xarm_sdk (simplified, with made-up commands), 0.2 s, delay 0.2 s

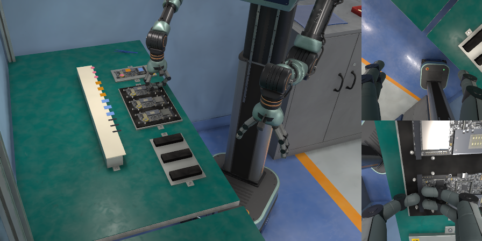R 180 -375 12, 0 0 -100, 77 -64 -1, 2, tips 0 -12 129, 12 8 131, -12 8 131. L 514 215 202, 0 0 -100, 0 -100 0, 126, tips 0 75 145, 12 -74 147, -12 -74 147. Base. Camera 1459 432 1004, -70 -37 -61, -49 87 4
right.set_servo_cartesian([180.4, -375.0, 11.6, -179.7, 0.0, 50.3])
right.set_gripper_position(16)
right.move_thumb(0.0, -11.6, 129.5)
right.move_index(11.5, 7.9, 130.8)
right.move_middle(-11.5, 7.9, 130.6)
left.set_servo_cartesian([513.9, 215.2, 202.5, -180.0, 0.1, 0.0])
left.set_gripper_position(850)
left.move_thumb(0.0, 75.1, 145.4)
left.move_index(11.5, -74.1, 146.5)
left.move_middle(-11.5, -74.1, 146.5)
base.move(0.0, 0.0, 0.0)

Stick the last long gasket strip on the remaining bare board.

right.set_servo_cartesian([181.0, -374.6, 10.8, -179.7, 0.0, 50.3])
right.set_gripper_position(41)
right.move_thumb(0.0, -13.8, 129.5)
right.move_index(11.5, 10.7, 130.6)
right.move_middle(-11.5, 10.7, 130.6)
left.set_servo_cartesian([514.0, 215.2, 202.4, -179.9, 0.1, 0.0])
base.move(0.0, -0.1, 0.0)
